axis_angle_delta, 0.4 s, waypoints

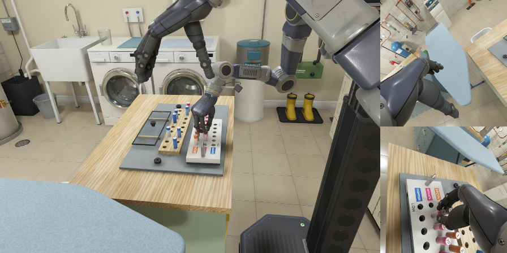R 416 -60 96, 0 0 -100, 61 79 0, 7, tips 15 35 124, 24 56 126, 6 59 125, -10 43 56, -22 42 50. L 420 362 471, 0 0 -100, -100 0 0, 96, tips 15 12 123, 21 -106 124, 4 -106 125, -13 -107 122, -28 -104 102. Base. Camera 321 816 627, 15 -85 -50, -99 -15 -5

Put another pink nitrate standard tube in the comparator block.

right position: -0.1 0.0 0.3; gripper: 1.4; thumb: 0.0 -0.4 0.0; index: 0.0 0.4 0.0; middle: 0.0 0.4 0.0; ring: 0.0 -0.1 0.0; little: 0.0 0.0 0.0
left position: 0.0 0.0 0.0; rotation: 0.61 -0.80 -0.04 0.1
base: 0.0 0.0 0.0
